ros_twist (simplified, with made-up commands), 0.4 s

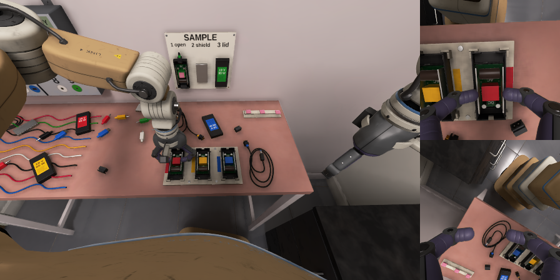R 292 -233 207, 0 0 -100, -64 77 0, 42, tips 0 -30 131, 0 29 131. L 337 165 30, -8 -1 -100, -18 98 0, 32, tips 0 25 130, 0 -23 130. Base. Head 9 54. Camera 89 11 526, 58 9 -81, 16 -99 0

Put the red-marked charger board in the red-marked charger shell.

right_twist: {linear: {x: 0.000, y: 0.000, z: 0.000}, angular: {x: 0.00, y: 0.00, z: 0.00}}
right_gripper: {position: 0.043}
right_thumb: {thumb_x: 0.000, thumb_y: 0.000, thumb_z: 0.000}
right_index: {index_x: 0.000, index_y: 0.000, index_z: 0.000}
left_twist: {linear: {x: 0.000, y: 0.000, z: -0.003}, angular: {x: 0.00, y: 0.00, z: 0.00}}
left_gripper: {position: 0.037}
left_thumb: {thumb_x: 0.000, thumb_y: 0.025, thumb_z: 0.007}
left_index: {index_x: 0.000, index_y: -0.030, index_z: 0.011}
cmd_vel: {linear: {x: 0.000, y: 0.000}, angular: {z: 0.000}}
head: {pan: 0.00, tilt: 0.00}
